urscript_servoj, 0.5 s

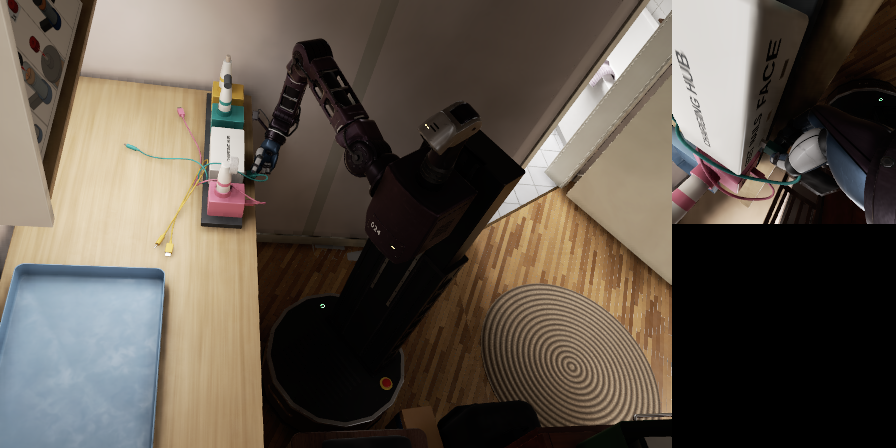R joints 25 109 -117 100 -132 -60 -1, 174 -440 43, 82 57 3, 8 -7 -99, 6, tips 13 28 104, 20 47 105, 7 46 105, -9 36 47, -18 35 43. Torso joints 669. Base. Camera 947 383 1290, -54 -34 -77, -74 62 24
servoj([0.4380, 1.8979, -2.0418, 1.7474, -2.2988, -1.0419, -0.0259])
rq_move(237)
set_thumb([0.013, 0.028, 0.104])
set_index([0.020, 0.047, 0.105])
set_middle([0.007, 0.046, 0.105])
set_ring([-0.009, 0.036, 0.047])
set_little([-0.018, 0.035, 0.043])
set_torso([0.669])
set_base([0.000, 0.000, 0.0000])

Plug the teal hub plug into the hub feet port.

servoj([0.4362, 1.8929, -2.0419, 1.7325, -2.2996, -1.0499, -0.0189])
rq_move(255)
set_thumb([0.016, 0.048, 0.096])
set_index([0.018, 0.038, 0.101])
set_middle([0.005, 0.035, 0.100])
set_base([0.000, 0.000, -0.0001])
